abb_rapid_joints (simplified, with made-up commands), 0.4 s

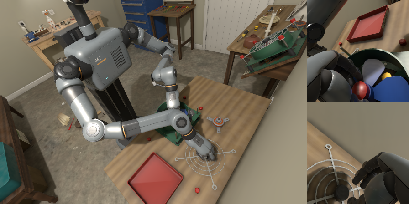R joints 48 31 -57 79 23 -66 66, 691 -98 58, 1 0 -100, 99 -12 1, 27, tips 18 28 122, 26 70 124, 6 72 123, -13 40 66. L joints 28 43 -51 125 38 -65 18, 468 15 93, 0 1 -100, -60 80 0, 35, tips 17 -21 123, 26 -73 125, 6 -73 124, -13 -40 67. Torso joints 657. Base. Camera 772 -376 731, -51 47 -72, 80 57 -20
T_ROB_R: MoveAbsJ [47.6,30.9,-57.3,79.3,22.8,-66.4,66.0], v10, fine, tool0;
T_ROB_R: g_MoveTo 27.0;
T_ROB_R: Set_thumb [17.8,27.7,122.0];
T_ROB_R: Set_index [25.6,69.8,124.1];
T_ROB_R: Set_middle [5.6,72.5,123.4];
T_ROB_R: Set_ring [-13.1,39.9,65.5];
T_ROB_L: MoveAbsJ [27.7,43.5,-51.3,125.1,38.1,-65.1,17.9], v10, fine, tool0;
T_ROB_L: g_MoveTo 35.1;
T_ROB_L: Set_thumb [16.9,-21.1,123.4];
T_ROB_L: Set_index [25.9,-72.7,124.6];
T_ROB_L: Set_middle [5.6,-72.8,124.4];
T_ROB_L: Set_ring [-13.1,-40.1,67.0];
Set_torso [657.1];
Set_base [0.0,0.0,0.0];

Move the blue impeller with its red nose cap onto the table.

T_ROB_R: MoveAbsJ [40.1,46.9,-53.6,96.3,29.1,-63.4,58.1], v300, fine, tool0;
T_ROB_R: g_MoveTo 39.9;
T_ROB_R: Set_thumb [16.7,18.7,123.2];
T_ROB_R: Set_index [26.0,75.4,124.5];
T_ROB_R: Set_middle [5.6,75.9,124.3];
T_ROB_R: Set_ring [-13.1,39.9,67.3];
T_ROB_L: MoveAbsJ [27.6,43.3,-51.5,124.9,37.8,-64.9,17.9], v10, fine, tool0;
T_ROB_L: g_MoveTo 12.1;
T_ROB_L: Set_thumb [21.9,-64.0,106.2];
T_ROB_L: Set_index [23.9,-51.3,118.4];
T_ROB_L: Set_middle [5.6,-52.4,116.2];
T_ROB_L: Set_ring [-13.1,-40.2,62.3];
